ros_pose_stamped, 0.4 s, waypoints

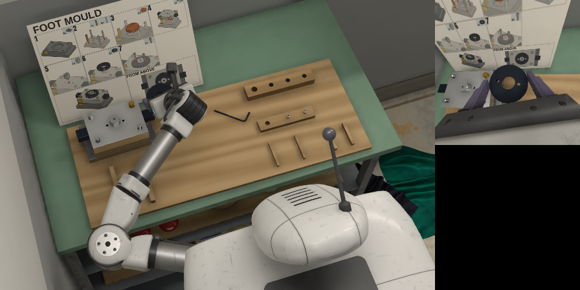R 789 114 149, 69 16 -71, 22 -97 0, 79. Base. Camera -196 278 1684, 46 -15 -88, -30 -95 1
pose: {position: {x: 0.7891, y: 0.1138, z: 0.1489}, orientation: {x: -0.918, y: -0.104, z: -0.380, w: 0.042}}
gripper: {position: 0.0795}
base: {forward: 0.0000, left: 0.0000, turn_left: 0.000}

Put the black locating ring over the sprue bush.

pose: {position: {x: 0.7816, y: 0.2251, z: 0.1480}, orientation: {x: -0.909, y: -0.168, z: -0.376, w: 0.068}}
gripper: {position: 0.0695}
